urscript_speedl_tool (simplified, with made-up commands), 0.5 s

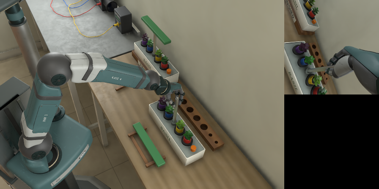R 147 934 749, 25 95 -20, 68 -2 73, 8, tips 16 35 124, 21 58 125, 4 58 125. Base. Camera 1154, 0 76 65, 100 0 0

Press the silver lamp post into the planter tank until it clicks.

speedl(in_tool([0.010, 0.000, 0.031, 0.00, 0.00, 0.00]), a=5)
rq_move(255)
set_thumb([0.000, 0.000, 0.000])
set_index([0.000, 0.000, 0.000])
set_middle([0.000, 0.000, 0.000])
set_base([0.000, 0.000, 0.000])
